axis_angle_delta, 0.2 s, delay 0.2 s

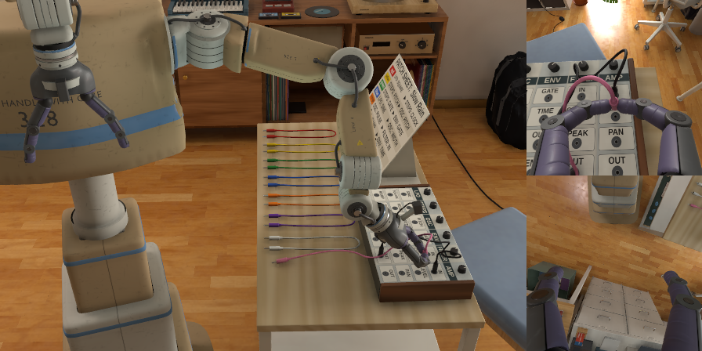R 284 11 1239, 0 0 -100, 0 100 0, 126, tips 0 -74 146, 0 74 147. L 309 689 841, 19 70 -69, 97 -26 0, 5, tips 0 11 130, 0 -11 131. Base. Camera 1145 78 1732, -79 22 -57, 28 96 -2

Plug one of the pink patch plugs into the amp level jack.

right position: 0.0 0.0 0.0; rotation: -0.36 -0.93 0.02 0.1
left position: -0.1 -0.5 -1.1; rotation: 0.71 0.70 -0.02 0.5; gripper: 0.0; thumb: 0.0 -0.9 -0.6; index: 0.0 1.5 -0.9
base: 0.0 0.0 0.0
